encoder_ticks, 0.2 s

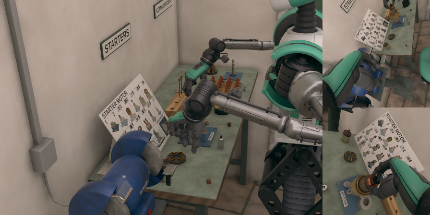R joints 7 64 -13 122 69 -62 -6, 411 -239 213, 0 0 -100, 77 64 0, 32, tips 14 23 124, 23 69 125, 6 70 125, -10 41 59, -22 40 54. L joints 102 120 -90 130 116 -72 -41, 273 370 343, 0 -1 -100, -64 77 -1, 24, tips 15 -27 124, 23 -67 125, 6 -66 125, -10 -41 66, -21 -39 60. Torso joints 394. Base. Camera 2 1356 956, 30 -85 -44, -95 -31 -5
2130,2780,1901,3439,2832,1345,1985,32,14,23,124,23,69,125,6,70,125,-10,41,59,-22,40,54,3207,3416,1022,3529,3368,1228,1576,24,15,-27,124,23,-67,125,6,-66,125,-10,-41,66,-21,-39,60,394,0,0,2048

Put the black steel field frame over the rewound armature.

2131,2780,1901,3439,2832,1344,1986,31,15,24,125,24,70,125,7,69,125,-10,41,61,-21,39,58,3207,3416,1022,3529,3368,1228,1576,25,15,-27,124,23,-67,125,6,-67,125,-10,-40,66,-21,-39,60,394,0,0,2048
